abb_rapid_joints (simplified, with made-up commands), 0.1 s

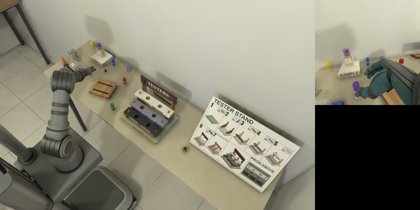R joints -23 41 28 107 53 -43 16, 495 367 96, 38 66 -65, 87 -49 0, 35, tips 13 15 104, 18 64 105, 4 63 106. Torso joints 583. Base. Camera 0 -592 1171, 44 36 -83, 64 -77 0
MoveAbsJ [-23.1,41.1,27.7,107.3,53.5,-43.2,16.4], v10, fine, tool0;
g_MoveTo 35.4;
Set_thumb [12.8,15.4,104.4];
Set_index [18.0,63.6,105.5];
Set_middle [3.9,63.4,105.5];
Set_torso [583.1];
Set_base [0.0,0.0,0.0];

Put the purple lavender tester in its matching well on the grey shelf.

MoveAbsJ [-23.3,41.9,27.5,106.5,53.4,-43.3,16.3], v40, fine, tool0;
g_MoveTo 35.6;
Set_thumb [12.9,15.2,104.5];
Set_base [-0.1,0.0,0.0];
